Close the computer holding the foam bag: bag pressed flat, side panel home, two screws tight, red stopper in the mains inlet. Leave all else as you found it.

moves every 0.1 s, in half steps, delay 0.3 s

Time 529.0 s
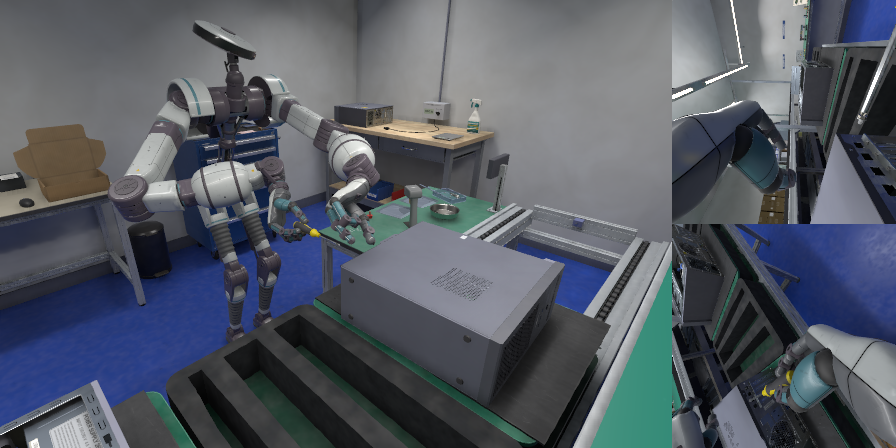C524 R474614503574510433455580462014t521540653i533573654m508575654e342600530 L516594449539547421576532556024t521473653i522411655m509446593e495570616

R509510473497502503500
R508510475507500494500
R505508478511500487500
R502506483514500484500 L498500500
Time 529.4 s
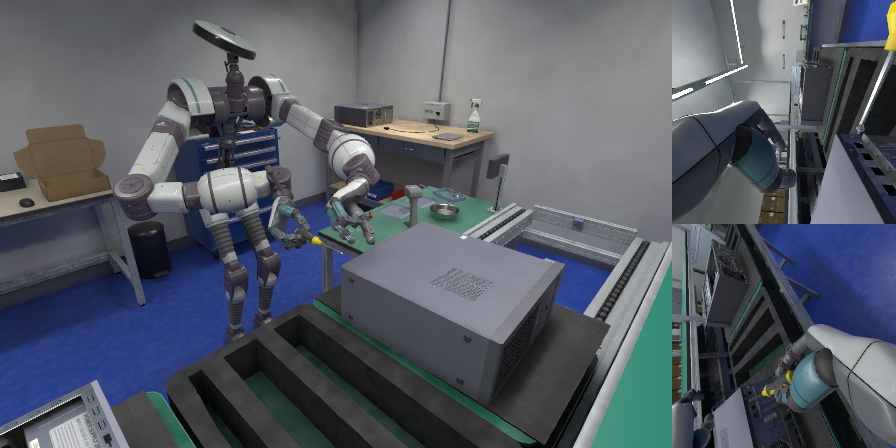C524 R476617497572510432445569452014t521540653i533573654m508575654e346599529 L516594449539547421576532556024t521473653i522411655m509446593e495570616

R503504489515500486500t502519494
R504500493513500486500
R504500499508500492500
hold
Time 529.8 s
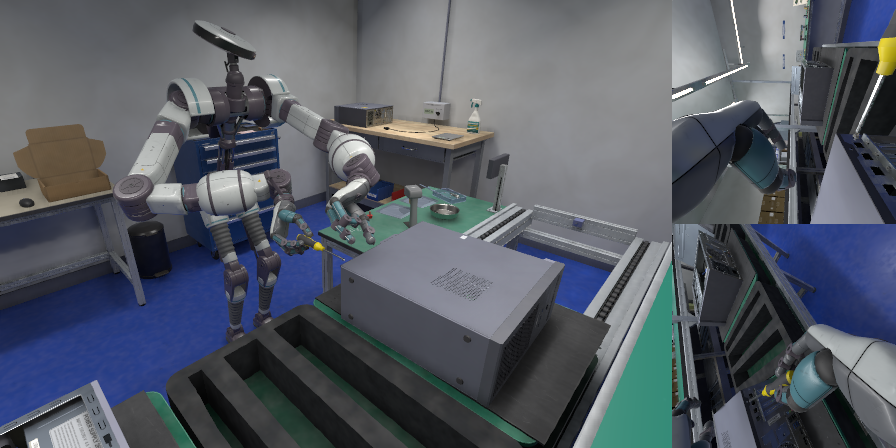C524 R477619493573509432452578459014t521540653i533573654m508575654e344600530 L516594449539547421576532556024t521473653i522411655m509446593e495570616

hold
hold
hold
hold
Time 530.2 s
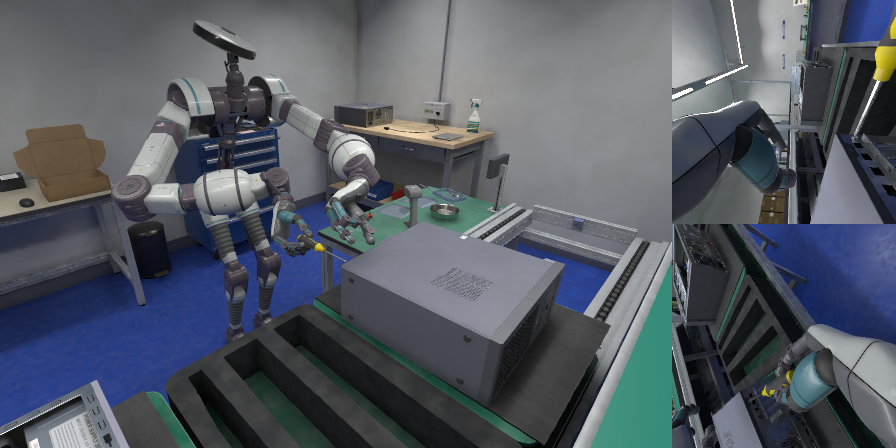C524 R478619492574509433456582463014t521540653i533573654m508575654e343600530 L516594449539547421576532556024t521473653i522411655m509446593e495570616

hold
R501500498
R503500497
R503500497
R505500495
R505500495
R505500495
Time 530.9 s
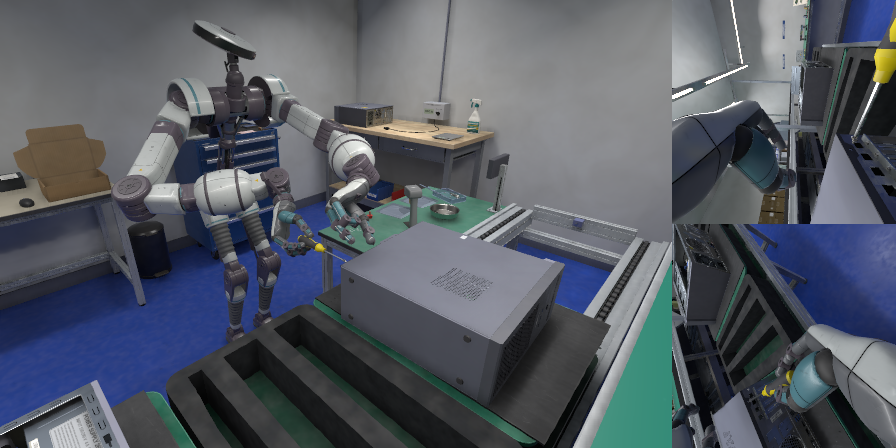C524 R478619492574509433456582463014t521540653i533573654m508575654e343600530 L516594449539547421576532556024t521473653i522411655m509446593e495570616

hold
R501500498
hold
hold
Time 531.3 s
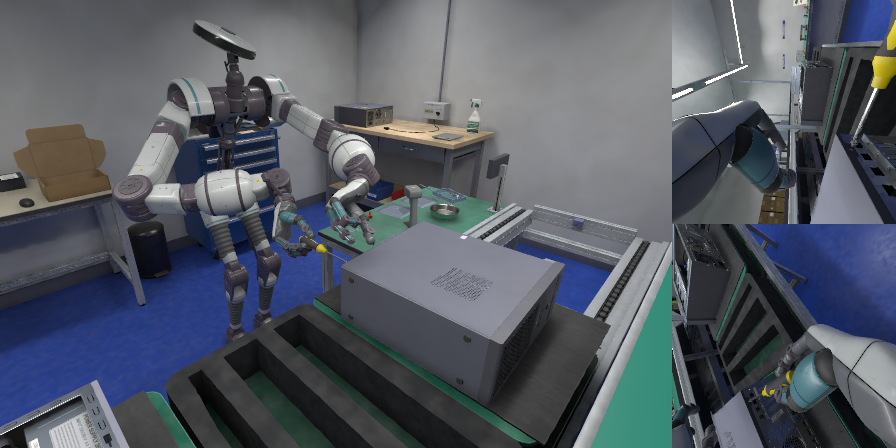C524 R479619491574509433456582463014t521540653i533573654m508575654e344600530 L516594449539547421576532556024t521473653i522411655m509446593e495570616

R500498500
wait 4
R502500500
hold
R502498500
R501498498
